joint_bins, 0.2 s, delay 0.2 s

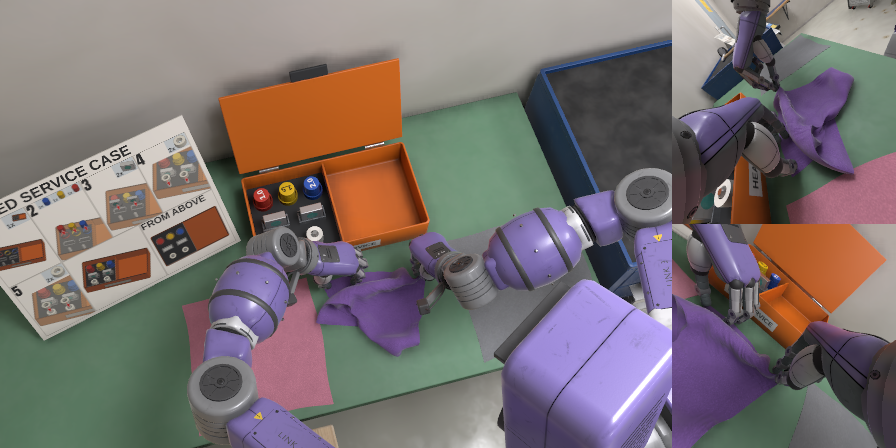R joints 102 31 -113 117 33 -73 102, 454 -44 45, 2 0 -100, 100 3 2, 0, tips 14 39 125, 24 48 125, 6 49 126, -10 43 56. L joints 95 36 -101 73 126 -55 -79, 501 106 26, 0 -2 -100, 13 99 -2, 36, tips 15 -22 124, 21 -72 125, 4 -73 125, -13 -73 122. Torso joints 493. Base. Camera 69 255 1300, 39 -13 -91, -38 -93 -3

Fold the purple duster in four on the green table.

128 128 128 127 128 129 128 0 128 128 128 128 128 128 128 128 128 128 128 128 127 127 128 126 128 128 127 95 128 128 128 128 128 128 128 128 128 128 128 128 128 128 128 128
